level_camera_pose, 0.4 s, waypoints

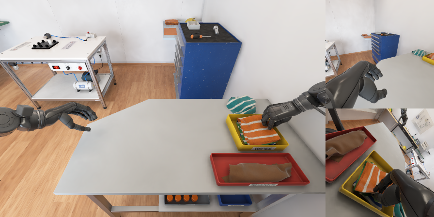R 492 514 432, 3 99 13, -100 3 2, 0, tips 15 34 125, 25 46 124, 4 52 126, -13 47 122, -27 49 109. L -271 403 356, 65 76 4, -14 17 -98, 35, tips 15 -22 125, 21 -72 125, 4 -72 125, -12 -73 122, -27 -75 109. Base. Head 0 40. Camera 574, 0 68 73, 100 0 0
R623628358503599513400503502000t500500500i500500500m500500500r500500500l500500500 L432601339565576504486517402035t500500500i500500500m500500500r500500500l500500500 B500500500 E500500

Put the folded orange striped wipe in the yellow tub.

R624630358504599514400504502000t502526490i494491495m500493496l500501500 L432601339565576504486517402036
